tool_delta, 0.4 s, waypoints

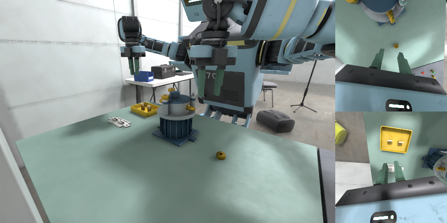R -165 92 780, 0 100 0, 92 0 -39, 18. L 118 105 430, -1 100 0, 98 1 21, 38. Base. Camera 311, 0 36 93, 100 1 0

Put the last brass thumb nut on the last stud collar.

R500500498501500499500 L462534549500501413500 B500501500
